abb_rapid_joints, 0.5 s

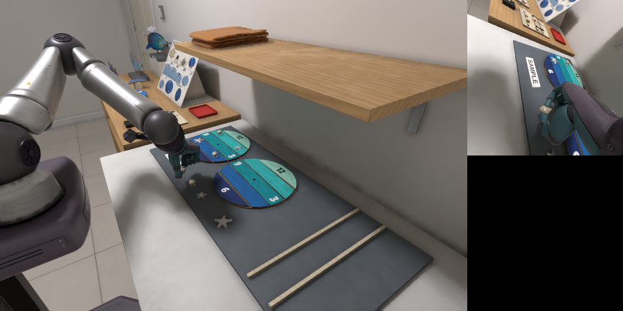R joints -64 72 -75 132 -61 -87 56, 406 108 39, 0 0 -100, 62 78 0, 5, tips 18 32 106, 18 60 108, 6 45 64, -10 43 57, -22 42 52. Torso joints 639. Base. Camera 224 -547 492, 41 75 -52, 86 -50 -4
MoveAbsJ [-63.9,72.4,-75.2,131.5,-61.1,-86.6,56.1], vmax, fine, tool0;
g_MoveTo 4.9;
Set_thumb [17.6,32.5,106.4];
Set_index [18.0,60.0,108.3];
Set_middle [6.4,44.7,64.2];
Set_ring [-10.3,42.6,57.1];
Set_little [-21.9,41.6,51.9];
Set_torso [638.7];
Set_base [0.0,0.0,0.0];

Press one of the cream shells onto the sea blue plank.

MoveAbsJ [-60.7,71.7,-77.7,131.5,-56.6,-71.4,79.0], vmax, fine, tool0;
g_MoveTo 1.8;
Set_thumb [18.1,34.0,104.9];
Set_index [18.3,55.8,106.7];
Set_middle [6.4,44.6,65.8];
Set_ring [-10.2,42.0,58.8];
Set_little [-21.0,40.6,53.2];
